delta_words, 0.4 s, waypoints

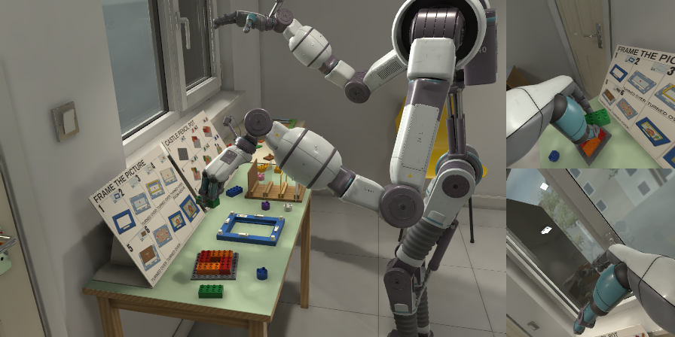R -93 162 1891, -51 21 -83, -86 -19 48, 119, tips 21 -14 152, 30 130 154, 6 130 155. L -140 570 1156, -30 94 15, 51 3 86, 14, tips 22 -33 153, 23 -80 155, 9 -56 79. Camera 1510, -1 38 92, 100 3 0

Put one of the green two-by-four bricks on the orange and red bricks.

R right 0t500500500m500500500 L right 1 down 109 near 15 tipnear 1 ccw 25 tipright 1 close 14t502484496i502515496m500500500
